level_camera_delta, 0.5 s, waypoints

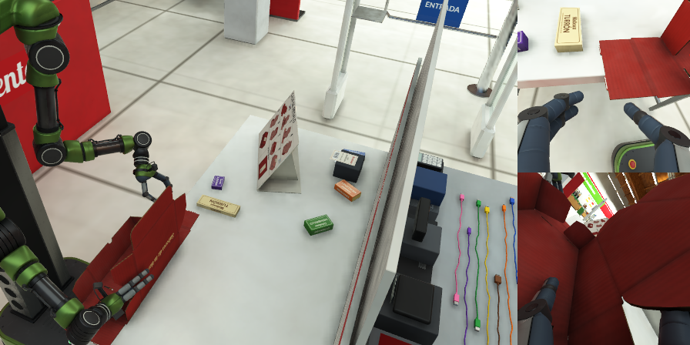R -314 1186 834, 61 -1 79, 43 -84 -34, 126, tips 0 -74 146, 12 75 147, -12 74 147. L -327 1235 1282, 60 70 -39, -54 0 -84, 60, tips 0 37 146, 12 -36 147, -12 -44 147. Base. Camera 1261, 4 65 76, 100 -6 0

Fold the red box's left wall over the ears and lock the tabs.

R499508500497501500500t500476486i500498501m500499500 L502530499494499491495t500500500i500501500m500508500 B500500500
